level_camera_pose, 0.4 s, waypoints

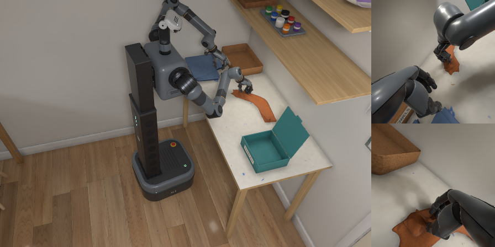R 452 1446 1633, -1 100 -1, 96 1 27, 21, tips 17 30 123, 25 66 124, 6 68 124, -15 69 121. L 276 1340 1765, 0 100 0, -99 0 15, 32, tips 17 -23 124, 26 -71 125, 6 -71 124, -15 -71 121. Base. Camera 1482, 2 74 67, 100 -2 0
R613861658499600499596501527021t500500500i500500500m500500500r500500500 L569835691500600500401500515032t500500500i500500500m500500500r500500500 B500500500

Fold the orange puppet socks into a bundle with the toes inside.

R613862658499600499596501526021t500500501i500498500m500497500r500496500
